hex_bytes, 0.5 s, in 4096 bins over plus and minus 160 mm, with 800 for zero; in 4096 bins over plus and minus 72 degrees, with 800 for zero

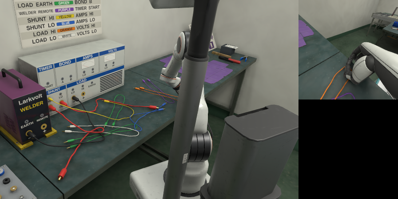R 297 719 1296, 7 88 47, 98 1 -18, 0, tips 26 57 155, 28 73 157, 9 64 89, -14 61 79, -31 60 72. Base. Camera 717, 4 49 87, 100 -8 0

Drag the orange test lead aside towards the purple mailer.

7F580380F800800800F177E36998647C69878648007F48A18017E186C8067DF882800800800
